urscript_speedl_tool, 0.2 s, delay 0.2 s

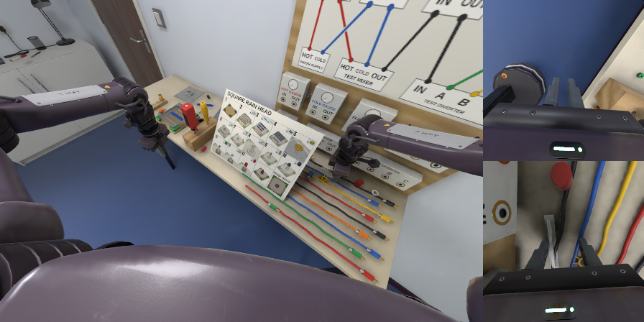R 412 610 369, 18 98 7, -38 14 -91, 54. L -336 548 440, 0 100 0, 33 0 95, 14. Base. Camera 630, 0 81 58, 100 0 0

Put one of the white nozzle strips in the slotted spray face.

speedl(in_tool([0.000, 0.000, 0.000, -0.01, 0.01, 0.00]), a=5) # right
rq_move(249) # right
speedl(in_tool([0.000, 0.000, 0.000, 0.00, 0.00, 0.00]), a=5) # left
rq_move(222) # left
set_base([0.000, 0.000, 0.00])
